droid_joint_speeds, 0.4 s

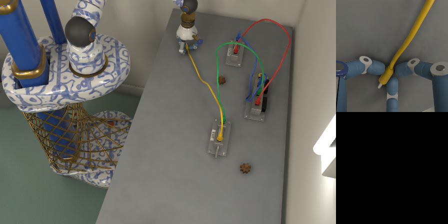R joints -60 62 -63 108 67 58 149, 490 118 -1, -1 -1 -100, -100 4 1, 17, tips 0 -20 132, 12 7 132, -13 8 132. Torso joints 526. Base. Camera 243 -1046 1174, 8 57 -82, 99 -14 0

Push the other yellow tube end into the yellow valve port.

[0.00, 0.00, 0.00, 0.00, 0.00, 0.00, 0.00, 0.94, 0.000, 0.000, 0.000, -0.011, -0.009, -0.001, 0.010, -0.005, -0.002, 0.000, 0.000, 0.000, 0.000]
